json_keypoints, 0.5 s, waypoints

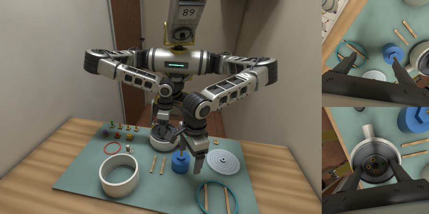R 336 -15 97, 0 0 -100, 100 -1 0, 73. L 523 100 142, 0 0 -100, -87 -48 0, 92. Base. Camera 915 73 583, -83 -15 -53, -19 98 1
{"right": {"points": [336.1, -14.9, 216.8, 289.5, -14.8, 96.8, 382.7, -16.0, 96.8]}, "left": {"points": [523.0, 100.1, 261.9, 473.9, 73.2, 141.8, 572.0, 127.6, 142.0]}, "base": [0.0, 0.0, 0.000]}

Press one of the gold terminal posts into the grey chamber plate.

{"right": {"points": [307.9, -89.9, 233.2, 261.5, -90.0, 113.2, 354.7, -91.3, 113.3]}, "left": {"points": [522.7, 100.0, 262.0, 473.8, 73.3, 141.9, 571.9, 127.5, 142.2]}, "base": [-0.1, 0.0, 0.000]}
